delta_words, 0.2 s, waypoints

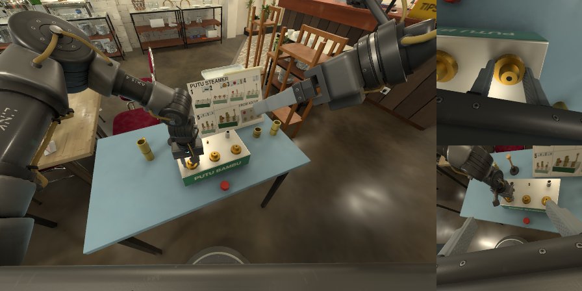R 115 165 256, -58 68 44, 71 16 69, 110. L -113 539 359, 0 100 0, -98 0 -22, 44. Base. Camera 646, 0 76 65, 100 0 0

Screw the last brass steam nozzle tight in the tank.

R right 0 L left 1 up 1 ccw 6 open 14 B500500500
